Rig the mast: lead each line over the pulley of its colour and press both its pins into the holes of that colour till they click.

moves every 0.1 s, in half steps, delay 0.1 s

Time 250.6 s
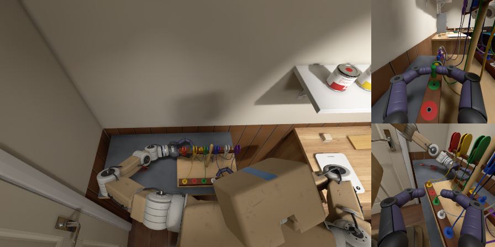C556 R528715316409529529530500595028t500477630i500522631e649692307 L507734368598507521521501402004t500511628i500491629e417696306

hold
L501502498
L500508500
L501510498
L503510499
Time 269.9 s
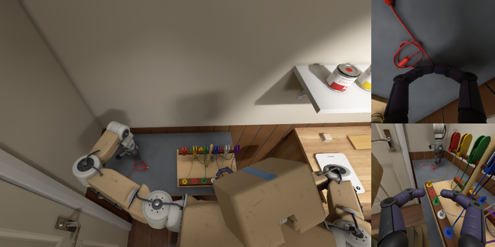C556 R528715316409529529530500595028t500477630i500522631e649691307 L427749359506600506434500575000t500508630i500495631e408665306

L503496499
L503492499501500498500
L504478501504498495500
L506462507509496493500
L509448510513494490500
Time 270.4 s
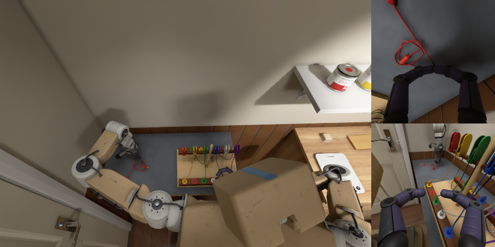C556 R528715316409529529530500595028t500477630i500522631e649691307 L428745361510599510432499574000t500508630i500495631e407665305

L510444508511494487500
L509442510512496485500
L511442511512496485500
L509444510511494487500
L511444511511494487500
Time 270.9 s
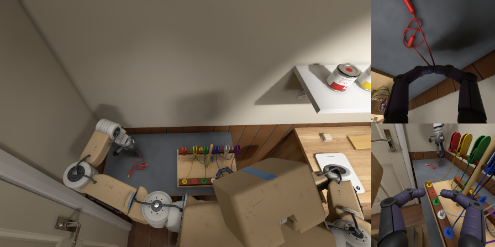C556 R528715316409529529530500595028t500477630i500522631e649691307 L430732364520596520429500571000t500508630i500495631e405662298

L509444510514496486500
L509444510512496485500
L509442510512494485500
L511444511511494487500
L511444511511496487500
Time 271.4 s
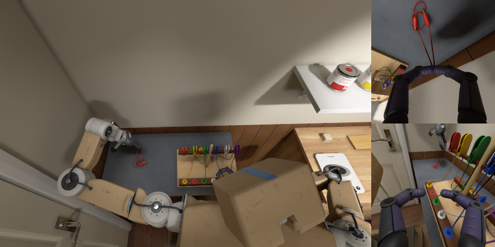C556 R528715316409529529530500595028t500477630i500522631e649691307 L432716368530590533426501567000t500508630i500495631e403661293

L511442511512496485500
L511444511512496485500
L509444510512496485500
L509444510512496485500
L511446511511496487500
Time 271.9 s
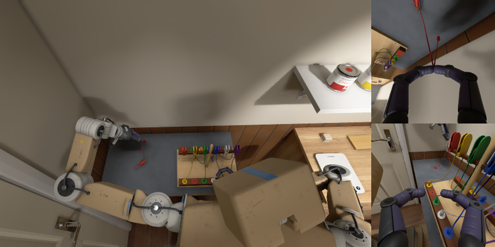C556 R528715316409529529530500595028t500477630i500522631e649691307 L434704371539582542424503564000t500508630i500495631e402660291

L509452510509496488500
L508460507506498490500
L506476502505498493500
hold
hold
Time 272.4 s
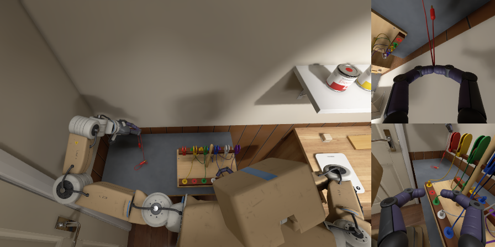C556 R528715316409529529530500595028t500477630i500522631e649691307 L436696373544577547422505563000t500508630i500495631e402659290

hold
hold
hold
hold
hold
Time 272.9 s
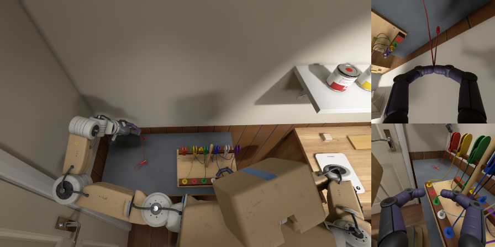C556 R528715316409529529530500595028t500477630i500522631e649691307 L436696373544577547422505563000t500508630i500495631e402660290

L501496496
hold
hold
hold
hold
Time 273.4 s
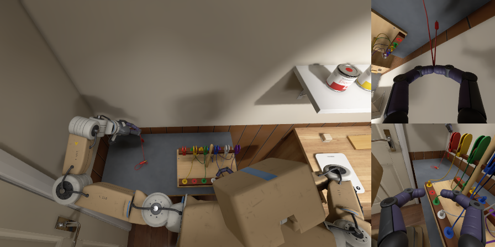C556 R528715316409529529530500595028t500477630i500522631e649691307 L436696373544577547422505563000t500508630i500495631e402660290

hold
hold
hold
hold
hold
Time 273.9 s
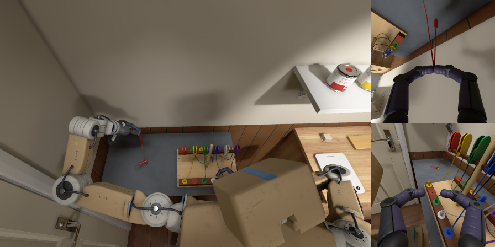C556 R528715316409529529530500595028t500477630i500522631e649691307 L436696373544577547422505563000t500508630i500495631e402660290

hold
hold
hold
hold
hold
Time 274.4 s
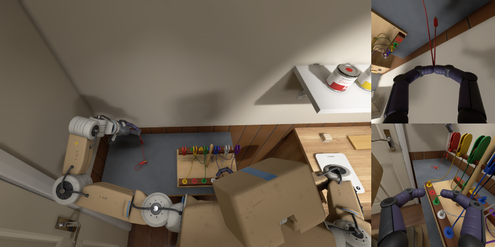C556 R528715316409529529530500595028t500477630i500522631e649691307 L436696373544577547422505563000t500508630i500495631e402660290

hold
L513510505499502504500
L525522514495504507500
L535528520494504509500
L536530523494504509500
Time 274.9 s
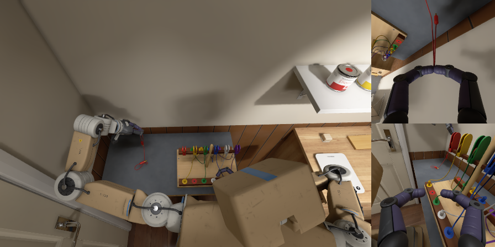C556 R528715316409529529530500595028t500477630i500522631e649691307 L440701376541580544424504565000t500508630i500495631e403659294

L534532522494504509500
L535532520493504508500
L535532520492504510500e521492545
L534530522494504510500
L531524521496504509500
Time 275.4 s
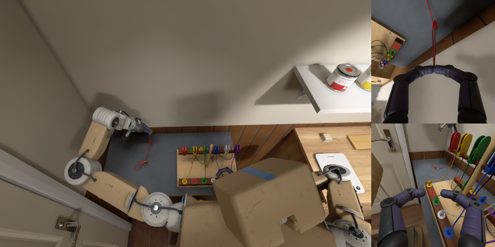C556 R528715316409529529530500595028t500477630i500522631e649691307 L448710382537585537426503567000t500508630i500495631e408658305

L523524511495504507500
L503520497495504507500
L483520483495504507500
L468524472494504510500
L461528467491506512500
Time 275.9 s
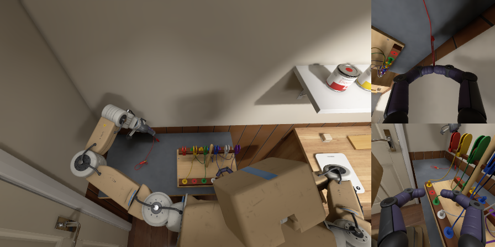C556 R528715316409529529530500595028t500477630i500522631e649691307 L447717381532589531428501570000t500508630i500495631e409659308

L463530468491506512500
L463532468491506512500
L463534468491506512500
L465534469491506512500
L465536469491506512500
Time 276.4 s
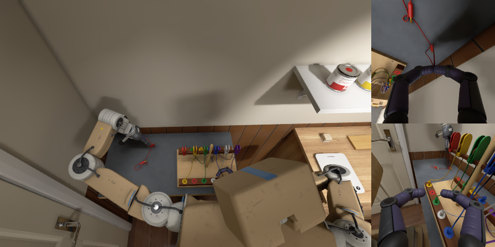C556 R528715316409529529530500595028t500477630i500522631e649691307 L437726373524594522432500574000t500508630i500495631e408661306

L468536472491506512500
L468538472491506512500
L468538472491506512500
L468538472491504512500
L468540472492504510500
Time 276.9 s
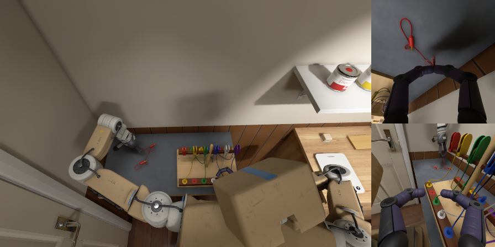C556 R528715316409529529530500595028t500477630i500522631e649691307 L427737366516598513436500577000t500508630i500495631e408662305

L470542473494506510500e498504499
L470544473494506509500e496500499
L471542476494504509500e501506503
L475540477494502509500
L479536481495502507500
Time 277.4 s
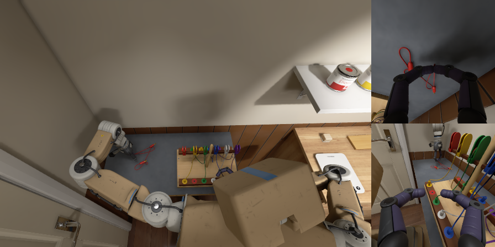C556 R528715316409529529530500595028t500477630i500522631e649691307 L419749360509599507440500580000t500508630i500495631e407664304

L484524485498502506500
L491510490t500500499i500501498
Lt500508499i500491499
Lt500513500i500484500
Li500485501
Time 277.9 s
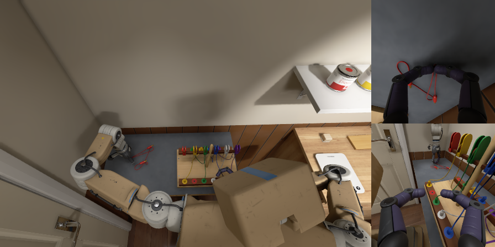C556 R528715316409529529530500595028t500477630i500522631e649691307 L417753358507600506440500580011t500516630i500488630e407665304

Lt500507501
L503492499
L503476497t500501500
L504460500
L518452509
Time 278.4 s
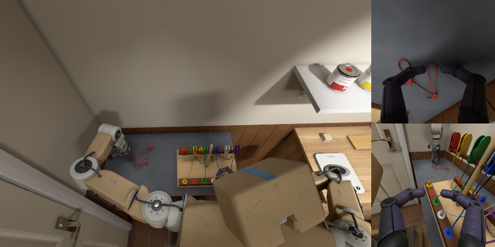C556 R528715316409529529530500595028t500477630i500522631e649691307 L417749358507600506440500580027t500522630i500479631e407664304

L536454523
Re499498502 L551470533e525482546
L561486541e530480555
Re499498502 L564496545e537478558
L563498542e544478556
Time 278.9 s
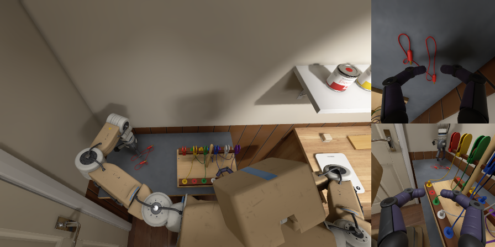C556 R528715316409529529530500595028t500477630i500522631e649691307 L430743368507600505440500580027t500522630i500479631e413660314

L561496541e541478553
L555496539
L546496531
L533498520
L518498509
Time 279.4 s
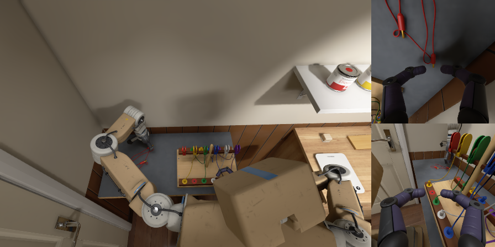C556 R528715316409529529530500595028t500477630i500522631e649691307 L442743377507600505440500580027t500522630i500479631e422657325

hold
L501496496
hold
L503498499500502500500
L509508504500504500500
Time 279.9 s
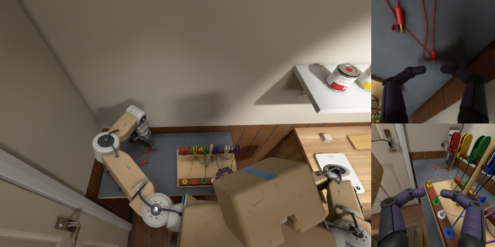C556 R528715316409529529530500595028t500477630i500522631e649691307 L443743378507600505441500580027t500522630i500479631e422657325

L516522508500506500500
L521532513500506500500
L518536509500504500500
L511536504
L500534496
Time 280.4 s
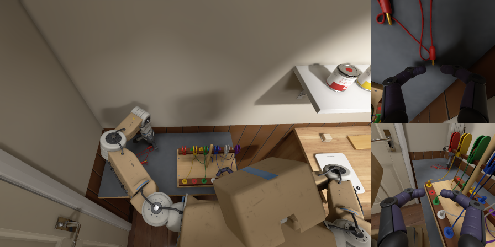C556 R528715316409529529530500595028t500477630i500522631e649691307 L446752380507600505444500583027t500522630i500479631e427661329

L482520484
L469508475
L464498471
L464498471500502500500i500499500
L463498473
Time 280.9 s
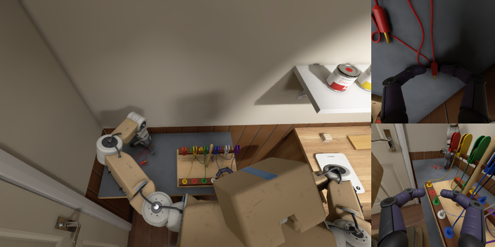C556 R528715316409529529530500595028t500477630i500522631e649691307 L439755375507600505444500583026t500522630i500479630e421662324

L468496477
L489494489
L510492502
L525490512
L526492515
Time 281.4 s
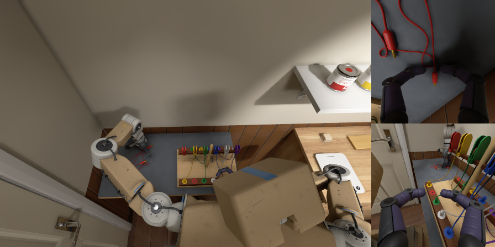C556 R528715316409529529530500595028t500477630i500522631e649691307 L437754374507600505444500583027t500522630i500479630e420662323

L522498511
L511506504
L504506500
hold
hold
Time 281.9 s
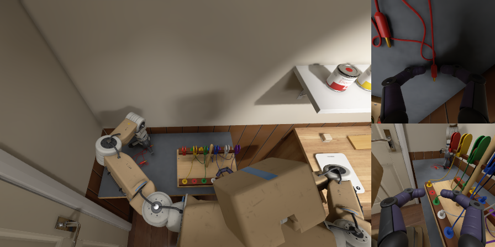C556 R528715316409529529530500595028t500477630i500522631e649691307 L440755376507600505444500583027t500522630i500479630e422663325

hold
Li500500501
hold
hold
hold
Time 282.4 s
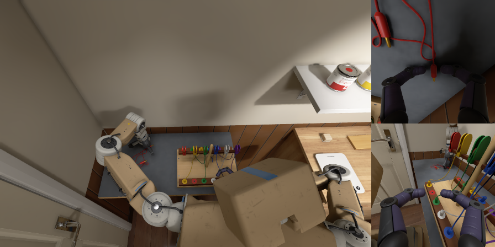C556 R528715316409529529530500595028t500477630i500522631e649691307 L440755376507600505444500583027t500522630i500479630e422663325

Lt500500501
hold
Lt500495501i500504501
L499500497500498500500
L498500499t500496500i500505500
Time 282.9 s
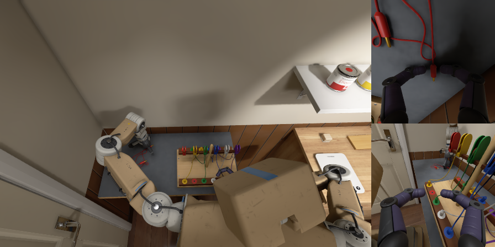C556 R528715316409529529530500595028t500477630i500522631e649691307 L440755376507600505444500583021t500518630i500481630e422663325

Lt500498500i500505500
Lt500498500i500505500
Lt500498500
Lt500497501i500504501
Lt500497501i500504501
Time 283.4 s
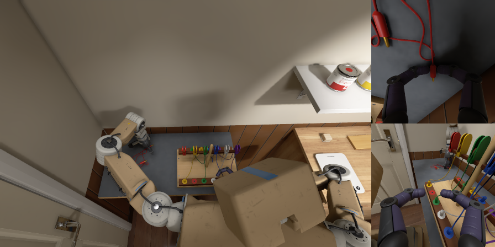C556 R528715316409529529530500595028t500477630i500522631e649691307 L440755376507600505444500583011t500515629i500487630e422663325

L500498496t500497501i500504501
Lt500499499i500504498
Lt500492494i500514490
Lt500485489i500524482
Lt500483488i500526480
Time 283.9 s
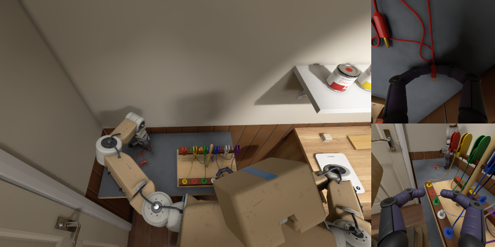C556 R528715316409529529530500595028t500477630i500522631e649691307 L439756376507600505444500583005t500512628i500490628e422663325

Lt500483489
Lt500483489
L501492496i500526481
L501486496
L503472497
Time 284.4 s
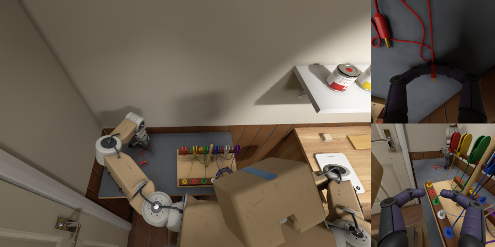C556 R528715316409529529530500595028t500477630i500522631e649691307 L439755376507600505444500583004t500511628i500490629e422662325

L503454497
L502432494503496497500
L500412489507488488500
L497394480513480477500
L497378471517476468500
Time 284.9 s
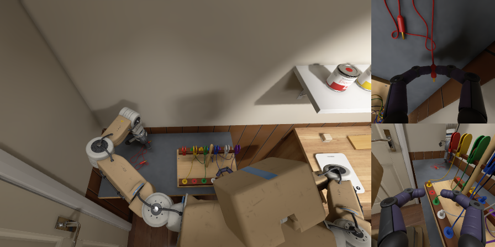C556 R528715316409529528530500595028t500477630i500522631e649691307 L439734374517598513436501577004t500511628i500490629e414657316

L495366464524472462500
L495356457528468455500
L497358454530468452500
L498356452533468449500
L498358452537470450500
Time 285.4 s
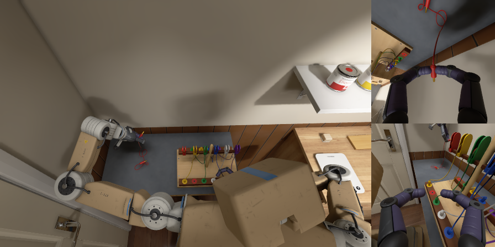C556 R528715316409529528530500595028t500477630i500522631e649691307 L438701365542580543420510560004t500511628i500490629e401662286

L496356449541472452500e492552389
L496360451540476458500e502538397
L498356452539480462500e509524407
L499354454537484465500
L501354460535486466500
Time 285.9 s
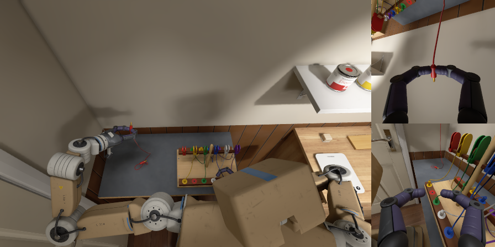C556 R528715316409529529530500595028t500477630i500522631e649691307 L437664354551542575414521547004t500511628i500490629e402671262

L500356468529490464500
L500354474522494461500
L504354480514500458500e492482542
L510354485508504458500e489460549
L520362487504508463500e492448548
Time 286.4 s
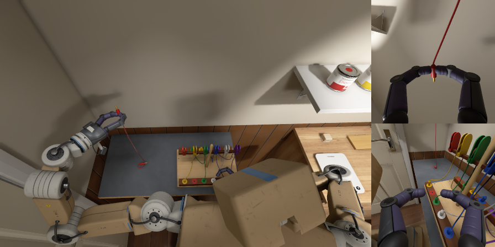C556 R528715316409529529530500595028t500477630i500522631e649691307 L438627348556511582422541548004t500511628i500491629e401668267

Re497498501 L533376483501512470500e496440548
L540390481501512477500e504442571
Re497498501 L532416485501512481500e504460549
L524444488501508487500e503474477
L520466488500506496500e500480440
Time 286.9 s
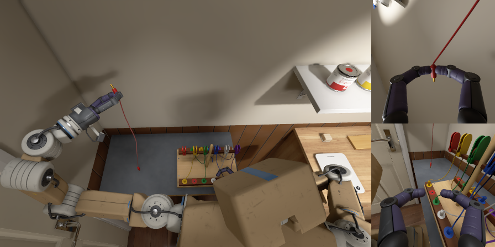C556 R528716316409530528530500595028t500477630i500522631e649691307 L445603345565499576437556554004t500511628i500491629e401656276

L521468485501506498500e502476456
L520470488501506496500e504480480
L516472491501504496500
L516474491500504496500
L517472490500506496500t500484489i500526479
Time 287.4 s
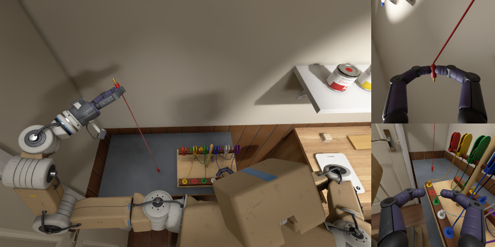C556 R528715316409529529530500595028t500477630i500522631e649691307 L449597343568498574441558556004t500511628i500491629e401650268

L517472490500506496500
L517474490500506496500
L517474490500504496500
L532460485497510492500
L558434473491520486500
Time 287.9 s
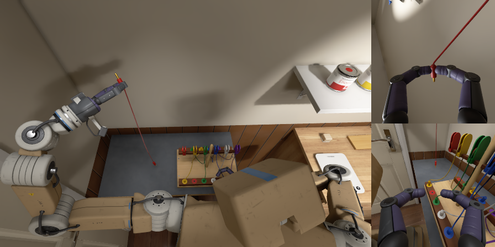C556 R528715316409529529530500595028t500477630i500522631e649691307 L454590341572496570447562558004t500511628i500491629e403645267

L579424464485526483500
L589432460480526486500
L587452459478524491500
L587470459476524495500
L585484458477522499500
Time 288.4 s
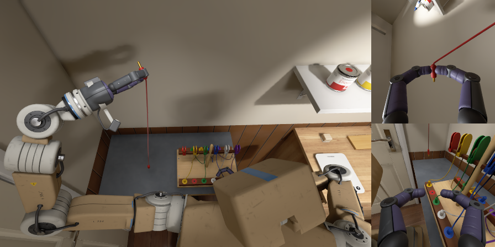C556 R528715316409529529530500595028t500477630i500522631e649691307 L476576331584500554466577554004t500511628i500491629e408630267

L585492458478520502500
L587494459479518505500
L585496458480518507500
L577496462480516507500
L566496468479512505500
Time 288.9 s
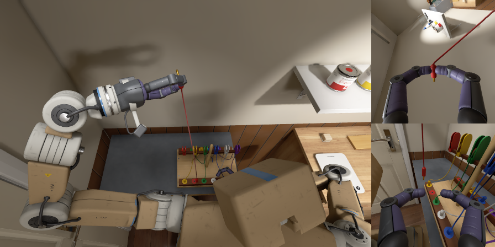C556 R528715316409529529530500595028t500477630i500522631e649691307 L497575322591513539469585543004t500511628i500491629e414620270

L550496477482508502500
L530498484487506499500
L514498491492504499500
hold
hold
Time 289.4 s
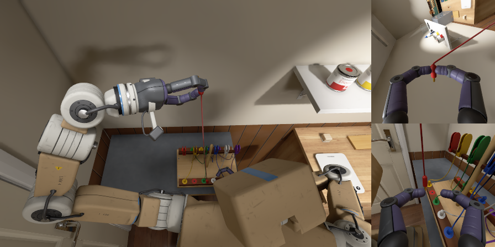C556 R528715316409529529530500595028t500477630i500522631e649691307 L504575318593518533471589534004t500511628i500491629e417616272

hold
hold
hold
hold
hold
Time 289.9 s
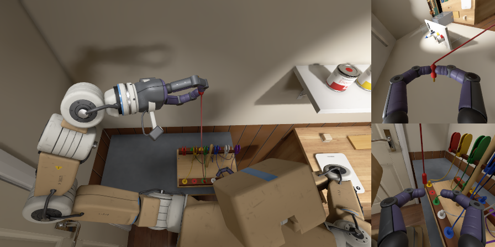C556 R528715316409529529530500595028t500477630i500522631e649691307 L504575318593518533471589535004t500511628i500491629e417616272

hold
hold
hold
hold
hold
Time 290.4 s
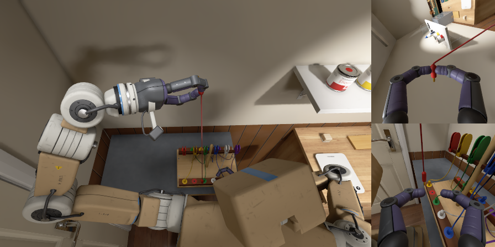C556 R528715316409529529530500595028t500477630i500522631e649691307 L504575318593518533471589535004t500511628i500491629e417616272

hold
hold
hold
hold
hold
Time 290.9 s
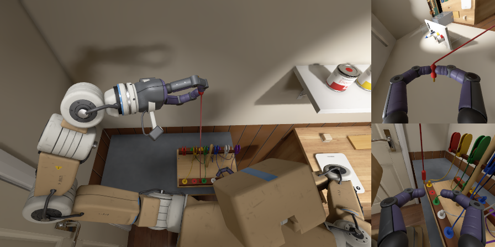C556 R528715316409529529530500595028t500477630i500522631e649691307 L504575318593518533471589535004t500511628i500491629e417616272

hold
hold
R482498497
R463498496
R445500493
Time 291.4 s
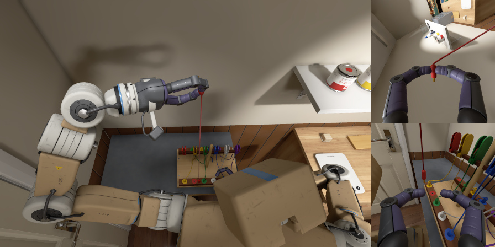C556 R524715315409529528530500595028t500477630i500522631e644692309 L504575318593518533471589535004t500511628i500491629e417616272

R441502492
R437500490499500502500e432518518
R441500492e435512517
R451500494
R465498495
